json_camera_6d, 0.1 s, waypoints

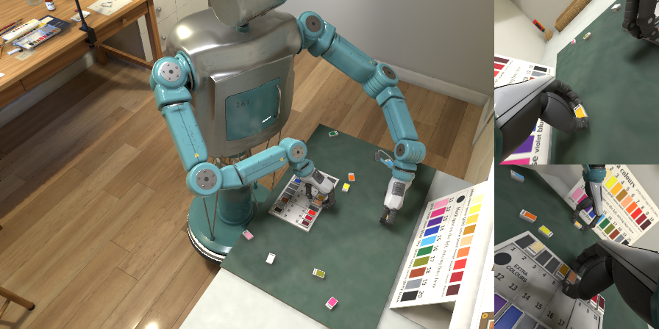R 231 114 1317, 0 66 75, 87 38 -32, 38, tips 15 20 124, 21 73 125, 4 74 125. L 442 160 1297, -1 65 76, 29 -72 63, 28, tips 15 -26 124, 21 -69 125, 4 -70 125. Base. Camera 1102, 1 -66 -75
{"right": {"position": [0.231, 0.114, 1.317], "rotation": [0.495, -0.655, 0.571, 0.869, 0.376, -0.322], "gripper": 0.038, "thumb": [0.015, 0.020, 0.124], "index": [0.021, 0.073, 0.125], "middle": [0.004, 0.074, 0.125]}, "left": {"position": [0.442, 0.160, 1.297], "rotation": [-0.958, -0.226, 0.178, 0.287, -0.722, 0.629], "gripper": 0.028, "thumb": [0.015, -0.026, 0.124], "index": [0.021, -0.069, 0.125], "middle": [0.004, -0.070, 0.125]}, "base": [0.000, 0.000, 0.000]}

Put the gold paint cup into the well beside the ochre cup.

{"right": {"position": [0.231, 0.108, 1.310], "rotation": [0.495, -0.655, 0.571, 0.869, 0.376, -0.322], "gripper": 0.022, "thumb": [0.015, 0.030, 0.124], "index": [0.021, 0.063, 0.125], "middle": [0.004, 0.063, 0.125]}, "left": {"position": [0.442, 0.160, 1.297], "rotation": [-0.960, -0.212, 0.180, 0.278, -0.721, 0.635], "gripper": 0.012, "thumb": [0.017, -0.051, 0.115], "index": [0.020, -0.053, 0.121], "middle": [0.004, -0.062, 0.122]}, "base": [0.000, 0.000, 0.000]}
